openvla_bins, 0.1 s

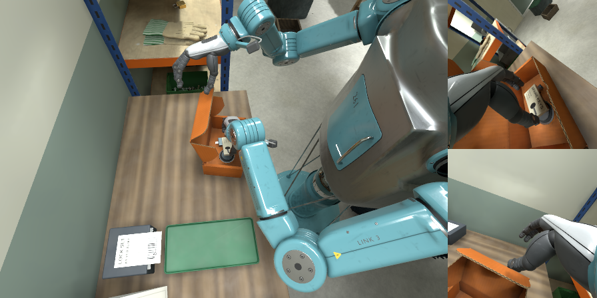R -81 -171 562, -29 78 56, -96 -22 -19, 57, tips 15 11 125, 22 83 126, 4 83 125. L 19 -28 705, -17 51 85, 16 86 -48, 77, tips 15 -1 124, 21 -92 125, 4 -93 125. Base. Camera 684, 2 -49 -87

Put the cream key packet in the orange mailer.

122 134 126 129 127 129 153 128 128 128 128 128 128 128 128 128 132 133 118 128 121 116 236 128 129 128 128 128 128 128 128 128 128 128 128
